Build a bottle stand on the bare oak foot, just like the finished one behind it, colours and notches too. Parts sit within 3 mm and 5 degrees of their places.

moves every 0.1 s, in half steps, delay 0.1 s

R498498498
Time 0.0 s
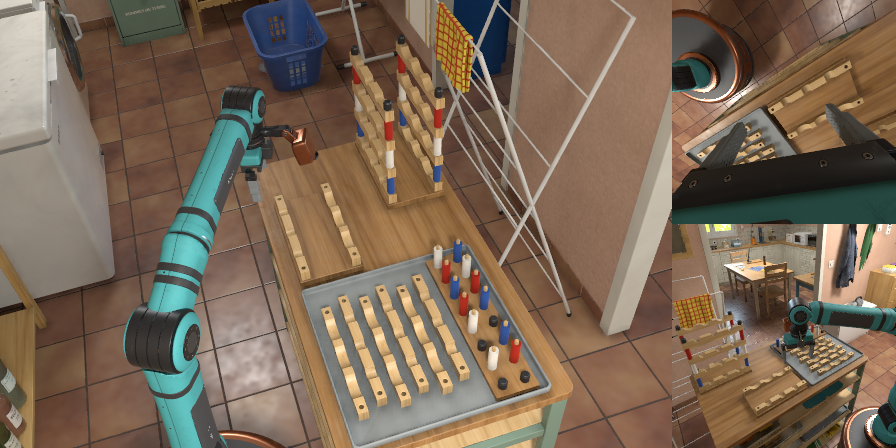C545 R432790577500600500506500600110

B499503500
B496512500
B492523500
B488535500
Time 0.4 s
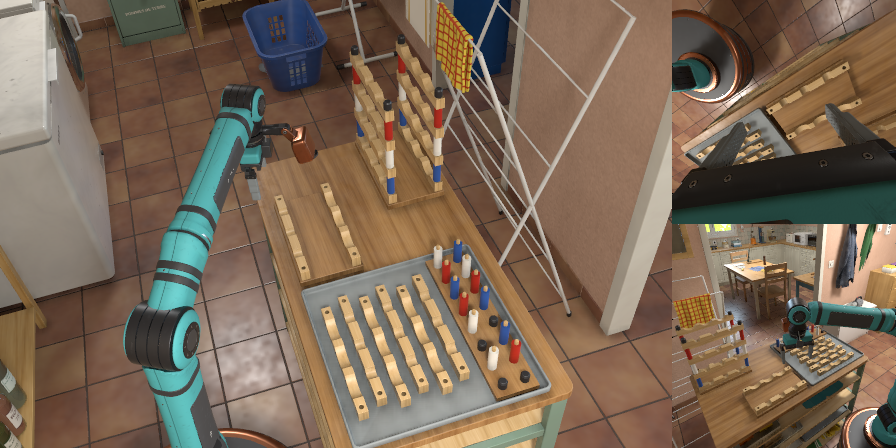C545 R431789582500600500506500600110

B485545500
B482553500
B480558500
B479561500
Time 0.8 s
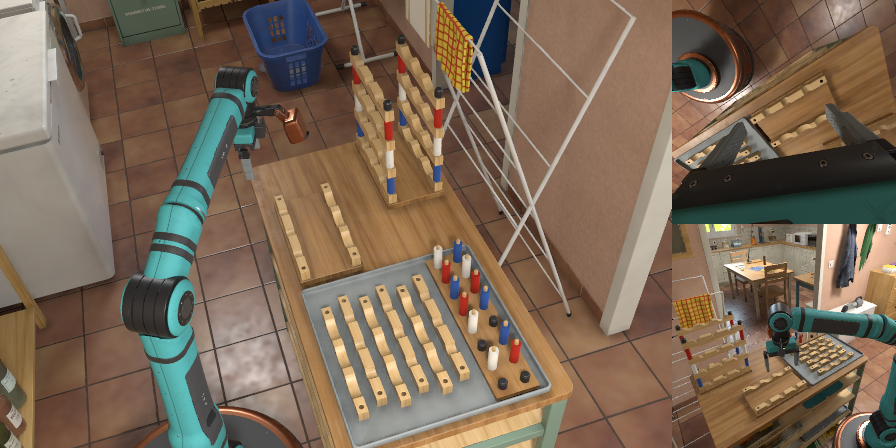C545 R424790607500600500506500600110

B479562499
B479561499
B480558500
B482552500
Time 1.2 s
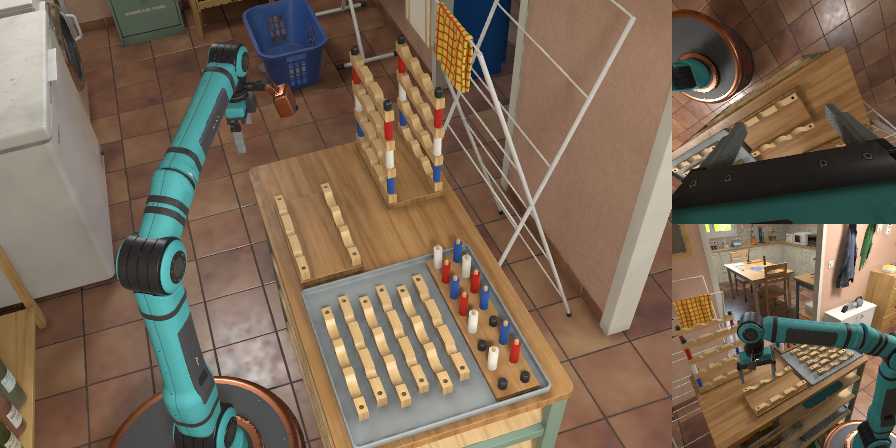C545 R418790630500600500506500600110

R498496496 B485544500
B489534500
B492523500
B496511500
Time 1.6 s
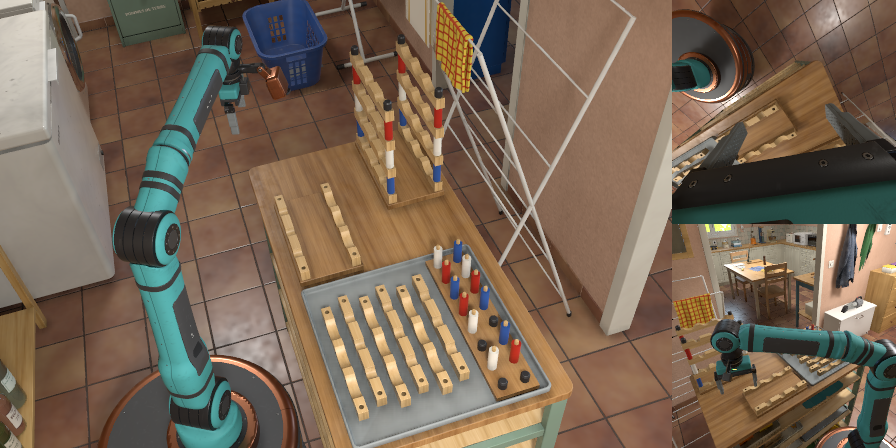C545 R413790646500600500506500600110

hold
hold
hold
hold
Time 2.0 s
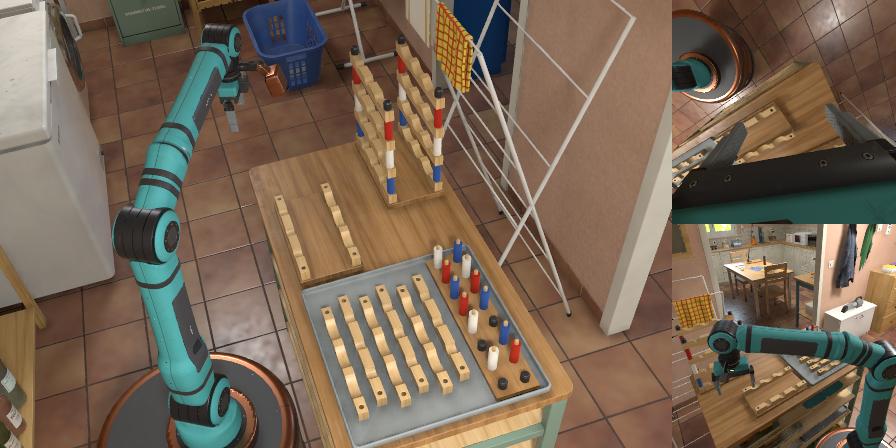C545 R413789646500600500506500600110

hold
hold
hold
E502512
E506538
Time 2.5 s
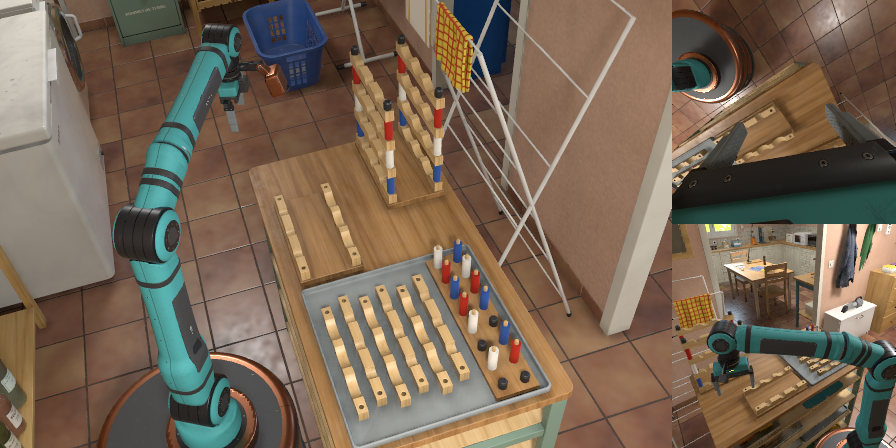C545 R413789646500600500506500600110

E511572
E515602
E517620
E517619
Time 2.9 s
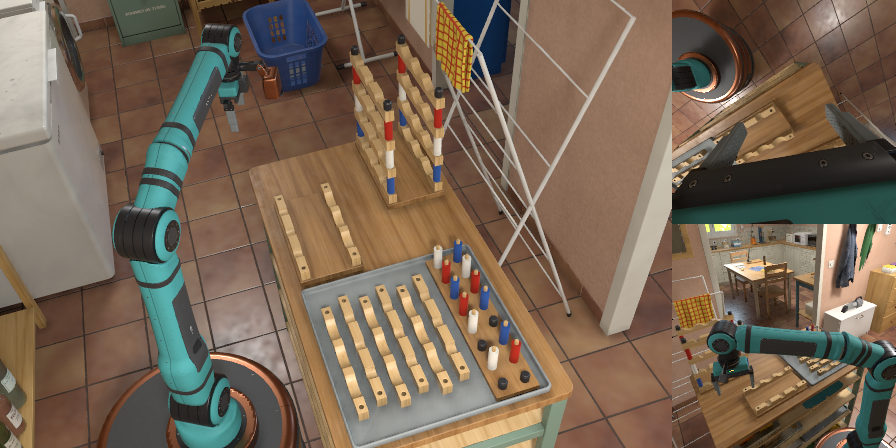C545 R413789646500600500506500600110

E515600
E510566
hold
hold
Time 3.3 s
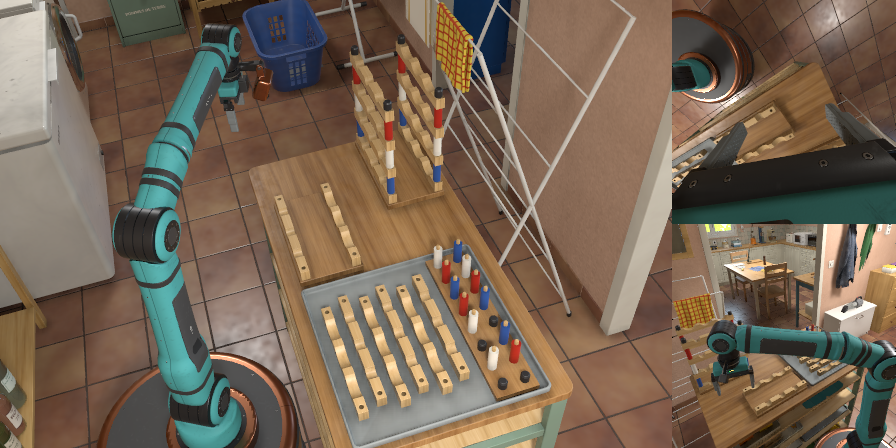C545 R413789646500600500506500600110

hold
hold
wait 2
R507502482500494500497
R518506463500486500492
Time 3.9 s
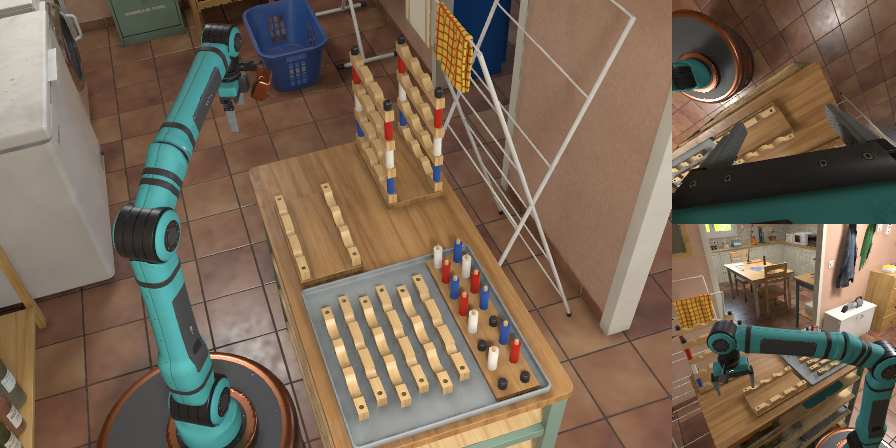C545 R413790646500600500506500600109

R536510436500476500500
R551514416500468500494
R565518402500462500500
R570520394500460498495
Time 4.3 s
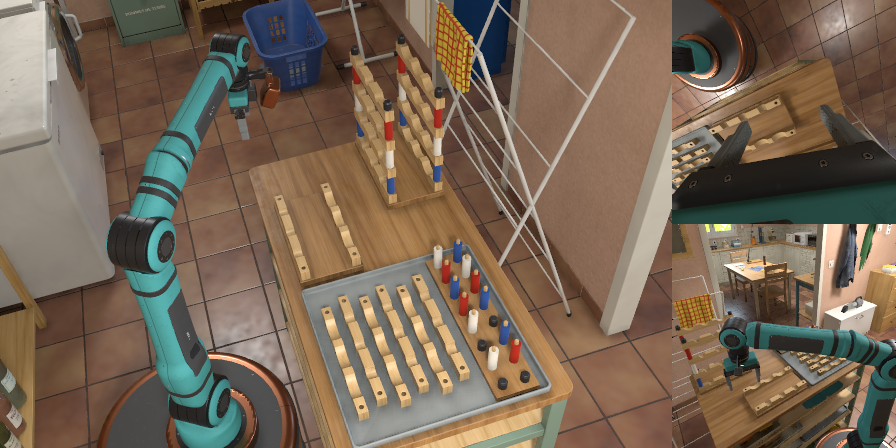C545 R423793631499600500485500599091

R575522394500460498500
R579524396500460498494
R584526399500462498500
R587528401501462498495
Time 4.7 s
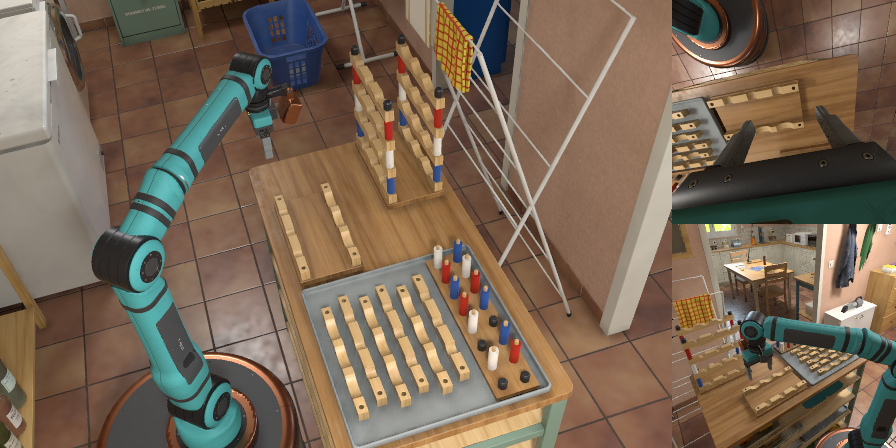C545 R436797616499600500465499594085

R589528405498462499500
R593528407498460499494
R598528413498460499500
R601530415501460498495
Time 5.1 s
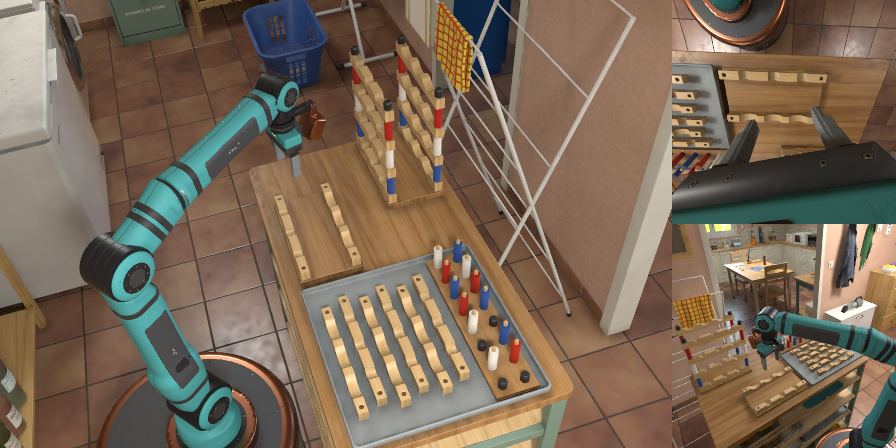C545 R452802600499600500444499583074

R604530421499460497500
R607530423500460497494
R610530428498462499500
R611530432499462499495
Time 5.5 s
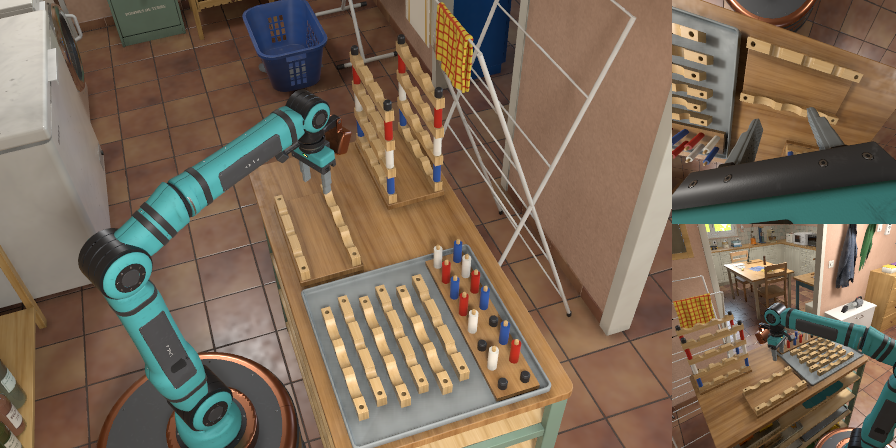C545 R472808585499600500424499565058

R615530439499462499500
R617528441500460497494
R620530448499460498500
R623530451499460498494
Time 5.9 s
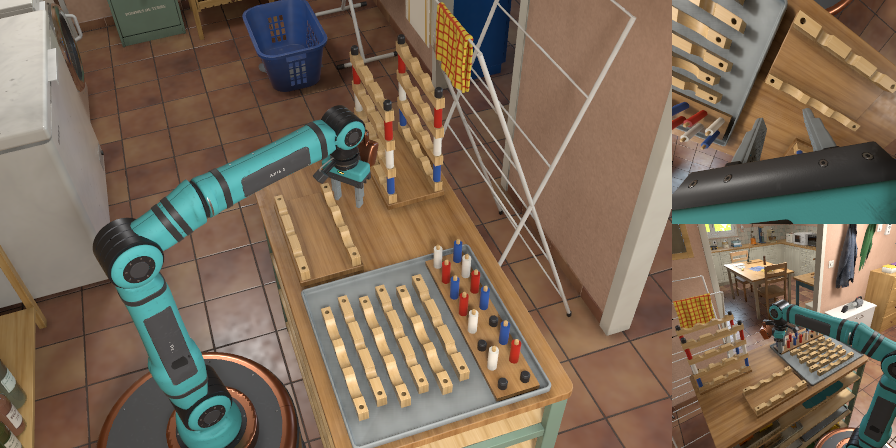C545 R490813576499600500412499548052

R623530455499460498500
R624530459499462498496
R623530463499462498500
R625530469499462498500
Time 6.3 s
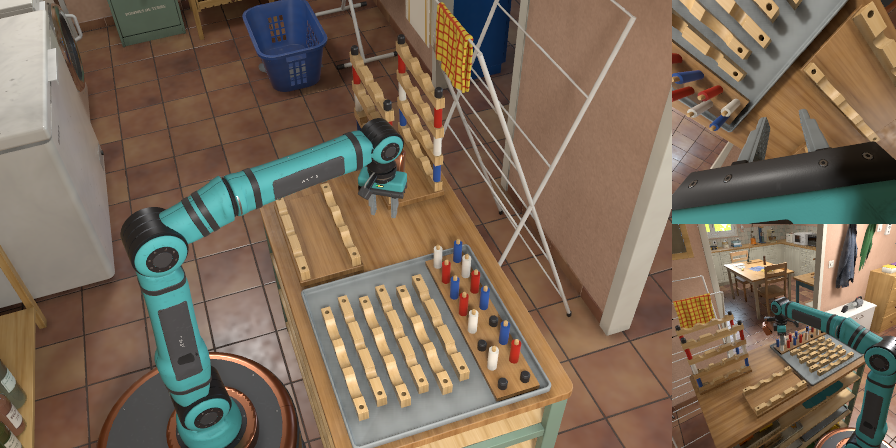C545 R512819569500600500404500527042

R626532474500460500500
R626532477500460500500
R627534481500460500500
R623536485500462498500
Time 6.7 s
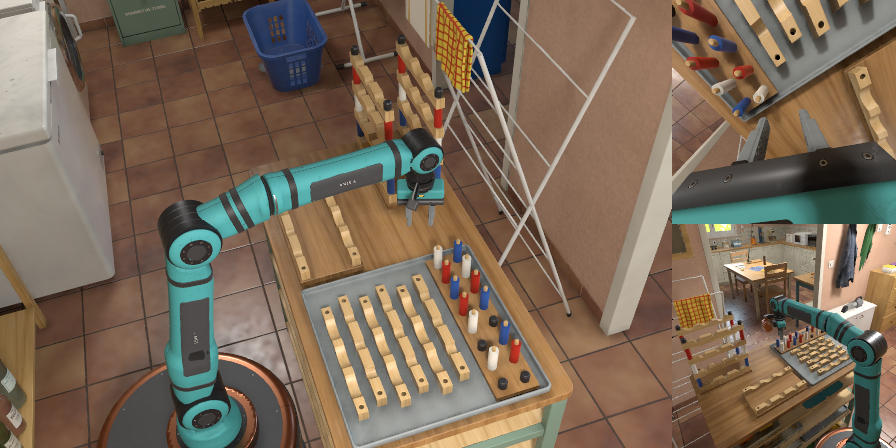C545 R534825565499600500400499503042

R614540487500462498500
R596542491500462498500
R567542494500466498500
R537540497500474498500
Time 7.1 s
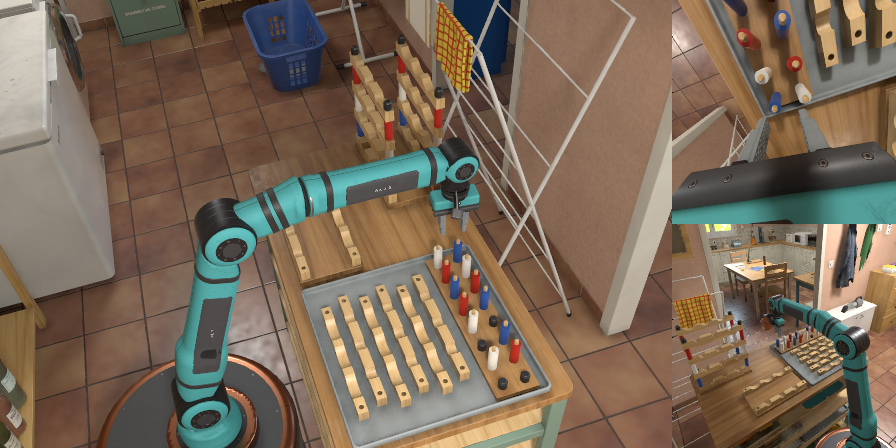C545 R552833564499600500402499480042

R513526498
hold
R499500498500498500500
hold
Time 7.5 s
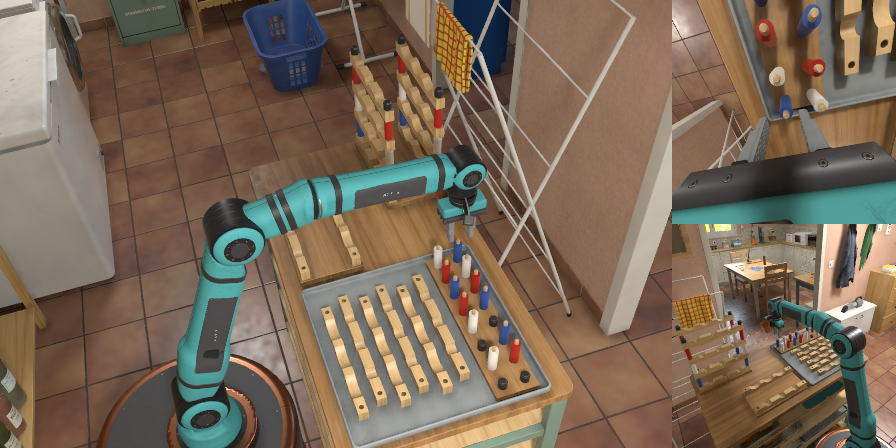C545 R554836564500600500403500474042

hold
R494510500
R489524503
R489544503
